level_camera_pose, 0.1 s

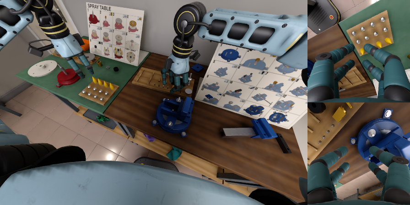R 77 320 305, -7 99 -7, 47 -3 -88, 39, tips 19 -28 131, 19 28 131, -19 28 131, -19 -28 131. L -277 273 335, 0 100 0, -66 0 75, 16, tips 19 17 131, 19 -16 131, -19 -16 131, -19 16 131. Base. Camera 454, 0 83 56, 100 0 0
R519580326493599493547497412039t500500500i500500500m500500500r500500500 L431568334500600500434500575016t500500500i500500500m500500500r500500500 B500500500

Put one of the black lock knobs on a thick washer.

R522586342497600497541499409040t500499500 Lt500499500
